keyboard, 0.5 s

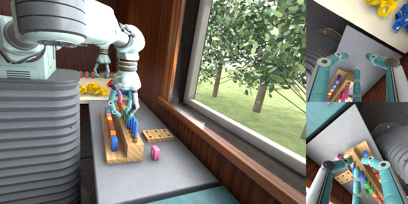R -73 224 566, 0 100 0, -74 0 67, 24, tips 0 -20 146, 18 10 147, -17 10 146. L -332 224 1245, 0 100 0, 20 0 98, 49, tips 0 33 146, 28 -17 147, -28 -17 147. Base. Camera 427, 3 29 96, 99 -11 0

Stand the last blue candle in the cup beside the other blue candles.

esc
